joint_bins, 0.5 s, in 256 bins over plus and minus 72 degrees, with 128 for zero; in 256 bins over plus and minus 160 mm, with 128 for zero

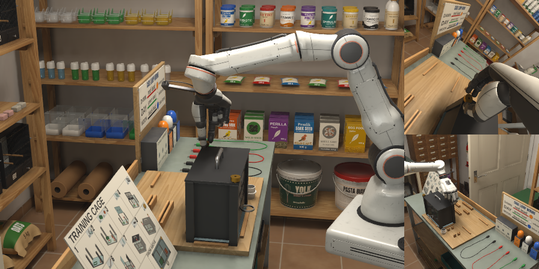R joints -27 18 86 -67 100 73, 617 131 245, -1 0 -100, 33 -94 0, 27, tips 22 42 176, 34 90 178, 9 90 177, -14 58 83, -31 57 75. Torso joints 517. Base. Camera -323 1701 889, 49 -81 -32, -86 -52 -1

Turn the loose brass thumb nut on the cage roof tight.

140 102 161 166 51 71 54 127 128 129 128 128 128 128 129 129 128 128 134 129 127 132 128 128 128 128
